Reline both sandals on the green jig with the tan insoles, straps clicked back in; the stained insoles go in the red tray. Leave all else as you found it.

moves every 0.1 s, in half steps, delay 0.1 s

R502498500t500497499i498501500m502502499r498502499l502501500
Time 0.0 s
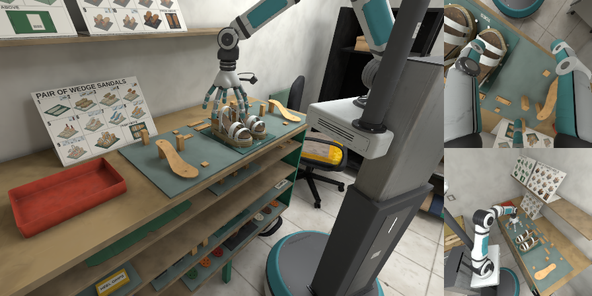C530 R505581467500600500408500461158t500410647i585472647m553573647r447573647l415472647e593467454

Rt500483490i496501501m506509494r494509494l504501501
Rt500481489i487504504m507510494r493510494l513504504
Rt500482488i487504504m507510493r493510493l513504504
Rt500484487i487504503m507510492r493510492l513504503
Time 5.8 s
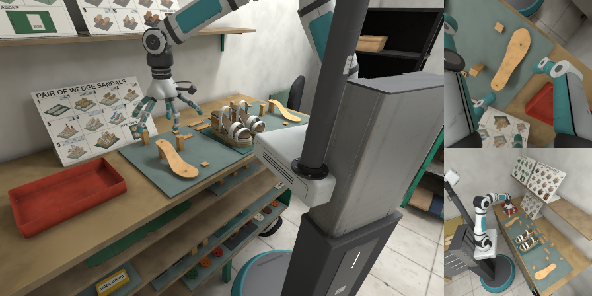C530 R454581431500600500408500461158t500381627i548484647m569595629r431595629l452484647e548479418

Re508532498
R502500500e506528499
Re502522500
Re500518500
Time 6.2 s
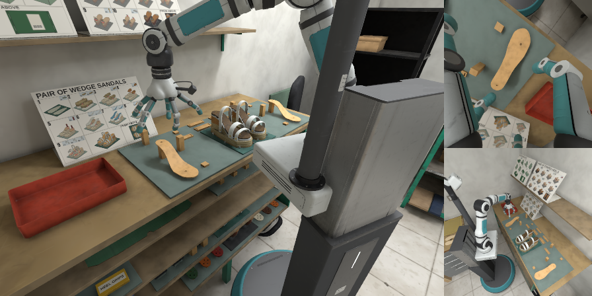C530 R453581431500600500408500461158t500381627i548484647m569595629r431595629l452484647e549484418

R504500499
hold
hold
hold
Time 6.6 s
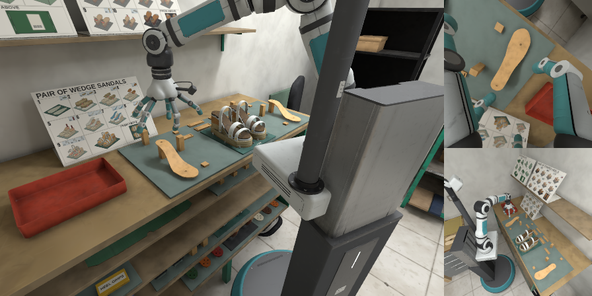C530 R454581431500600500408500461158t500381627i548484647m569595629r431595629l452484647e550486418

R519498522500508502500
R539498547501518504500
R557496567501524506500
R566498578501528506500
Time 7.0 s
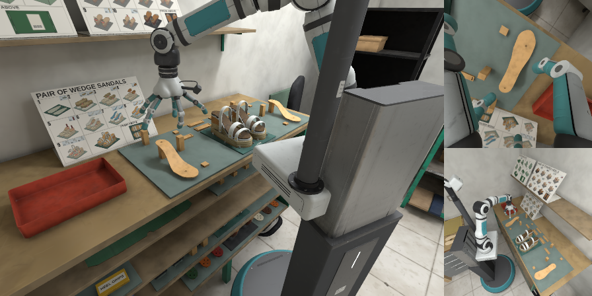C530 R459581438498600500405498469158t500381627i548484647m569595629r431595629l452484647e553485419

R569498581502530508500
R567498582502530508500
R569498583503532505500
R569498583503532505500
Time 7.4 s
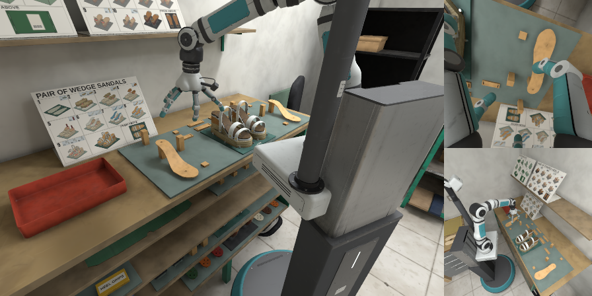C530 R474581459492600502400492495158t500381627i548484647m569595629r431595629l452484647e567481421

R567498582503530505500
R569498581503530505500
R569498581503530505500
R569498583502530508500
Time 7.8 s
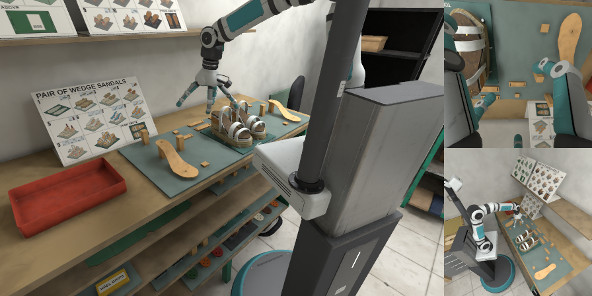C530 R487581475489599505402488515158t500381627i548484647m569595629r431595629l452484647e573479421

R567498584502530508500
R567496582503532505500
R567498582503532505500
R569498581503530505500
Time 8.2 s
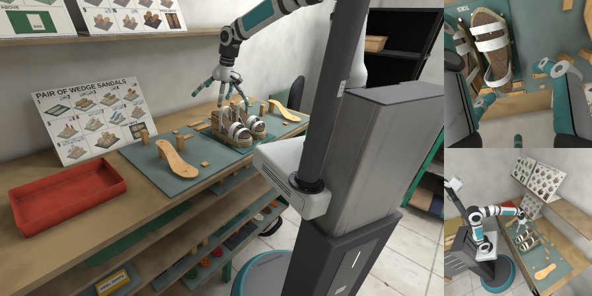C530 R500580494485598509409482537158t500381627i548484647m569595629r431595629l452484647e577479422

R569498581503530505500
R567498582503530505500
R567498582503530505500
R566498578503530505500
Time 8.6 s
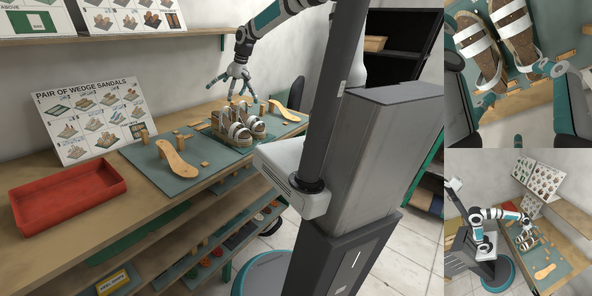C530 R516580515483597515422477559158t500381627i548484647m569595629r431595629l452484647e578479426

R554498562501526506500
R540498545501518504500
R522498524502508502500
hold
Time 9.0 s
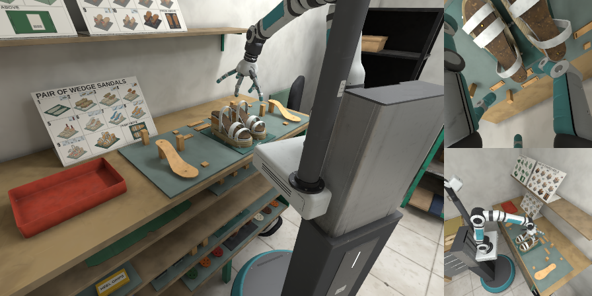C530 R524580525482597517432475569158t500381627i548484647m569595629r431595629l452484647e578480430

hold
hold
hold
hold
R504522501
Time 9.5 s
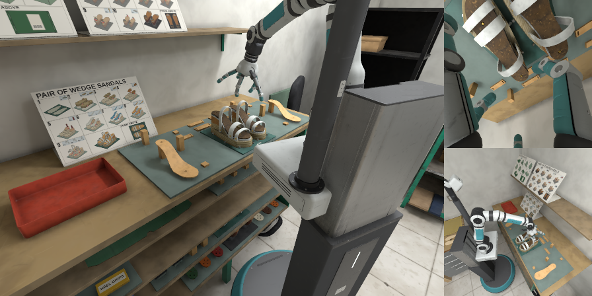C530 R524580525482597518432474569158t500381627i548484647m569595629r431595629l452484647e578480430

R504550501500502500500
R504572501
R504580501
R504570501
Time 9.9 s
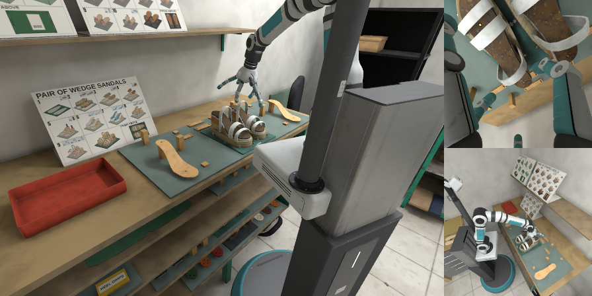C530 R525590526482597518432475569158t500381627i548484647m569595629r431595629l452484647e576481434

R504550499502500502500
R503524497
R503506497
hold
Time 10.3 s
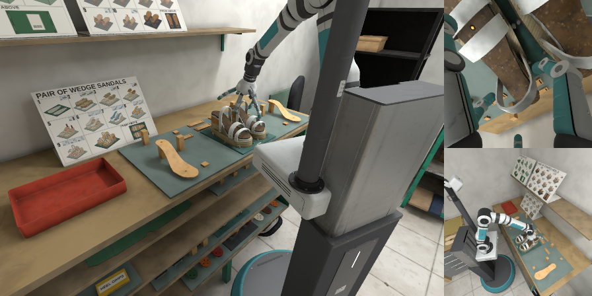C530 R525602526482597519433474569158t500381627i548484647m569595629r431595629l452484647e574483439

hold
Ri491503500l509503500
Ri495502502l505502502
Ri495502502l505502502
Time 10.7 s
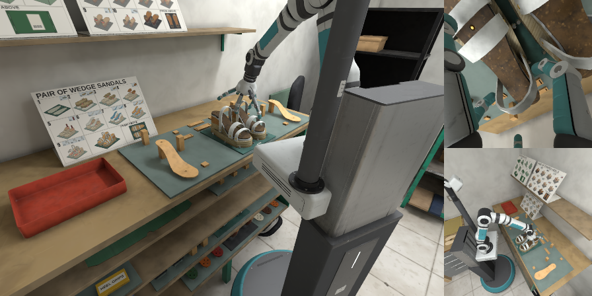C530 R525602526482596519433474569158t500381627i545485647m569595629r431595629l455485647e574483439

Ri495502502l505502502
Ri495501502l505502502
Ri495501502l506502502
Ri494501501l506501501
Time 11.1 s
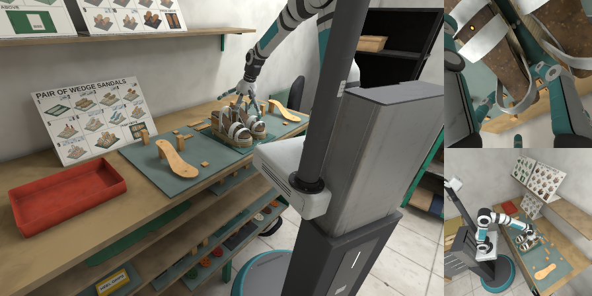C530 R525602526482596519433474569158t500381627i542487650m569595629r431595629l459487650e574483439

Ri494501501l508501500
Ri492501500l509501499
hold
Ri492500499
hold
R502496500
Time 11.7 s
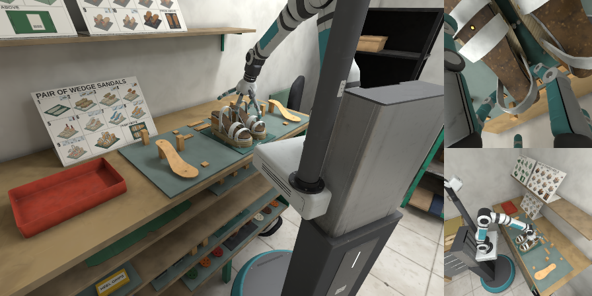C530 R525602526482597519433474569158t500381627i541487652m569595629r431595629l461488651e574483439

R502480500
R502460500
R504434499
R506416499
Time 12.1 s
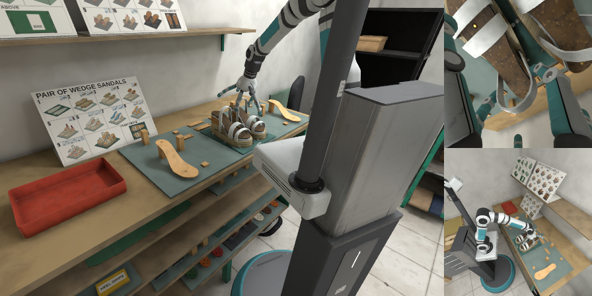C530 R525594526482596519433474569158t500381627i542487652m569595629r431595629l461488652e575482435

R514410507
R529418518
R555452535
R576486549
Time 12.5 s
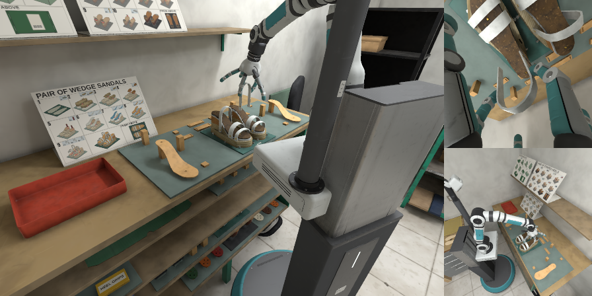C530 R529578529482596519432473569158t500381627i542487652m569595629r431595629l461488652e578480431

R586506557
R586514557
R576536549
R564558539
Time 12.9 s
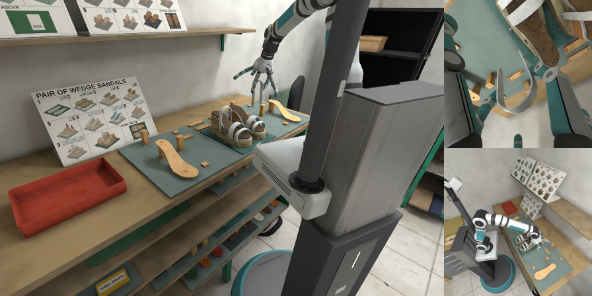C530 R548582543481596518432474569158t500381627i542487652m569595629r431595629l461488652e581482439

R540580524
R521588510
R506576501
R502554498
